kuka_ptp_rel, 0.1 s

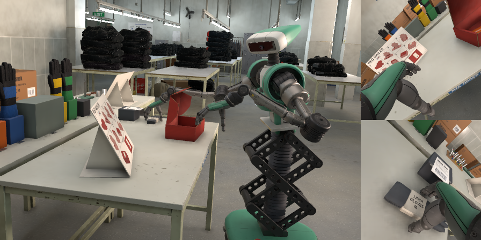R joints 59 31 -22 50 34 -57 4, 704 -405 799, 1 0 -100, 99 -14 1, 88, tips 15 -5 124, 21 97 127, 4 98 125, -12 100 122, -27 97 106. L joints -24 51 44 140 67 -69 5, 400 334 942, 17 -5 -98, -95 26 -17, 96, tips 15 12 123, 21 -106 124, 4 -106 125, -13 -107 122, -28 -104 102. Torso joints 215. Base. Camera 560 1918 1305, -1 -98 -21, -100 0 5

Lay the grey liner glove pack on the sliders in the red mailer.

R: GRIP(87.8)
R: SET_thumb({thumb_x -0.1, thumb_y 1.3, thumb_z 0.0})
R: SET_index({index_x -0.6, index_y -1.1, index_z 1.0})
R: SET_little({little_x 0.6, little_y -3.0, little_z 1.1})
